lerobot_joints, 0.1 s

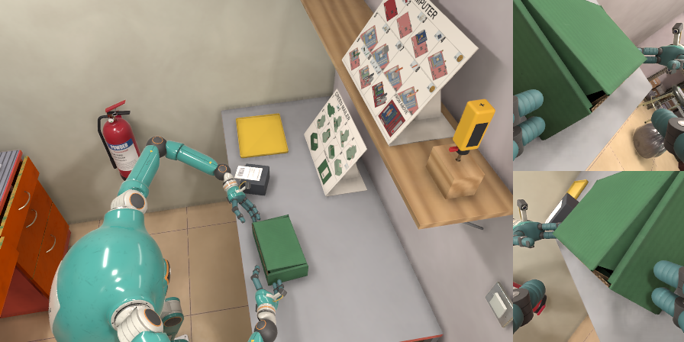R joints 60 84 -39 118 -39 25 -109, 506 -118 95, 30 90 -31, 58 -43 -70, 84, tips 0 -51 146, 12 50 147, -12 50 147. L joints 70 89 -54 109 -17 35 -132, 516 153 90, 22 -92 -32, -62 -39 68, 84, tips 0 50 146, 12 -50 147, -12 -50 147. Torso joints 359. Base. Camera 333 -802 1404, 16 67 -73, 96 -29 -5
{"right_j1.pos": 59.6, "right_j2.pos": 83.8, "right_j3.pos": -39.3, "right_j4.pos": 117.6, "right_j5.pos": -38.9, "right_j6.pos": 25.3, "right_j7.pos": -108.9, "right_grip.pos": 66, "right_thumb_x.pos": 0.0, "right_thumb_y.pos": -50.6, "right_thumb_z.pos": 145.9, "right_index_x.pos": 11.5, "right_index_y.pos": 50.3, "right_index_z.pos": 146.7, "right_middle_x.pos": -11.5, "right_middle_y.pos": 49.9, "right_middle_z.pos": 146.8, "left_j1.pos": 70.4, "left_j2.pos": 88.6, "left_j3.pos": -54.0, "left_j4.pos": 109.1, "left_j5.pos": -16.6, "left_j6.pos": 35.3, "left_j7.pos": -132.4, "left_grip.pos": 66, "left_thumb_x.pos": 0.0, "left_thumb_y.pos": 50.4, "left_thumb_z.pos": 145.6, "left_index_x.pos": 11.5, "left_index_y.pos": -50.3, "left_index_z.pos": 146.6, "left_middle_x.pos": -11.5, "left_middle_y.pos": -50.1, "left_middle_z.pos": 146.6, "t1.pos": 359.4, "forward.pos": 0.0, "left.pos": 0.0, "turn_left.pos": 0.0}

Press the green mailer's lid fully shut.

{"right_j1.pos": 75.3, "right_j2.pos": 89.5, "right_j3.pos": -48.9, "right_j4.pos": 121.9, "right_j5.pos": -50.4, "right_j6.pos": 28.3, "right_j7.pos": -84.4, "right_grip.pos": 50, "right_thumb_x.pos": 0.0, "right_thumb_y.pos": -40.6, "right_thumb_z.pos": 145.8, "right_index_x.pos": 11.5, "right_index_y.pos": 37.8, "right_index_z.pos": 146.7, "right_middle_x.pos": -11.5, "right_middle_y.pos": 37.8, "right_middle_z.pos": 146.8, "left_j1.pos": 80.6, "left_j2.pos": 93.7, "left_j3.pos": -61.1, "left_j4.pos": 113.4, "left_j5.pos": -25.6, "left_j6.pos": 35.9, "left_j7.pos": -114.7, "left_grip.pos": 49, "left_thumb_x.pos": 0.0, "left_thumb_y.pos": 40.4, "left_thumb_z.pos": 145.5, "left_index_x.pos": 11.5, "left_index_y.pos": -37.8, "left_index_z.pos": 146.6, "left_middle_x.pos": -11.5, "left_middle_y.pos": -37.7, "left_middle_z.pos": 146.6, "t1.pos": 360.0, "forward.pos": 0.0, "left.pos": 0.0, "turn_left.pos": 0.0}
